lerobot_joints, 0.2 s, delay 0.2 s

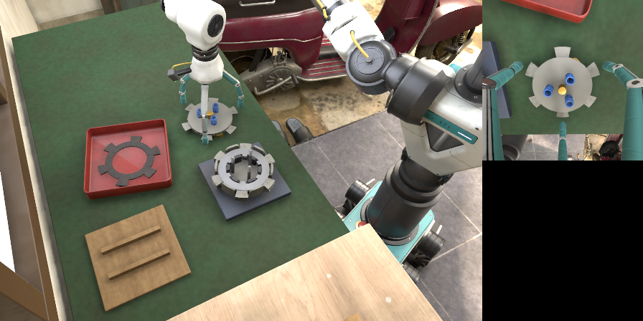R joints 67 117 -47 116 -73 87 -35, 364 -495 30, 0 0 -100, -77 -64 0, 167, tips 0 -90 199, 78 45 199, -78 45 199. Torso joints 135. Camera 817 47 787, -43 -40 -81, -70 72 2
{"j1.pos": 66.8, "j2.pos": 116.8, "j3.pos": -47.3, "j4.pos": 115.7, "j5.pos": -72.8, "j6.pos": 86.7, "j7.pos": -34.7, "grip.pos": 96, "thumb_x.pos": 0.0, "thumb_y.pos": -89.9, "thumb_z.pos": 199.4, "index_x.pos": 78.0, "index_y.pos": 45.4, "index_z.pos": 199.4, "middle_x.pos": -77.8, "middle_y.pos": 45.0, "middle_z.pos": 199.1, "t1.pos": 135.2}

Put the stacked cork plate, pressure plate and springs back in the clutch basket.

{"j1.pos": 66.8, "j2.pos": 116.8, "j3.pos": -48.7, "j4.pos": 116.3, "j5.pos": -73.4, "j6.pos": 85.2, "j7.pos": -34.5, "grip.pos": 92, "thumb_x.pos": 0.0, "thumb_y.pos": -85.9, "thumb_z.pos": 199.4, "index_x.pos": 74.5, "index_y.pos": 42.9, "index_z.pos": 199.4, "middle_x.pos": -73.8, "middle_y.pos": 42.6, "middle_z.pos": 199.1, "t1.pos": 135.2}
